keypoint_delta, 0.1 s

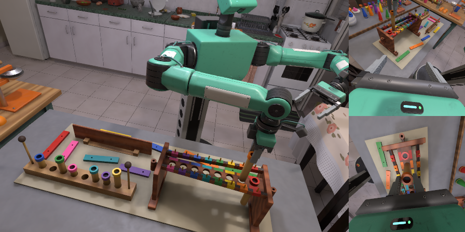R 314 507 494, 0 100 1, -22 1 -98, 33. L 602 453 734, -76 59 -29, -36 0 93, 110. Base. Camera 811, 6 60 80, 100 -10 0

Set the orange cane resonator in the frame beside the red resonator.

R499524500500500493502500505 L500500500500500500500500500 B500500500
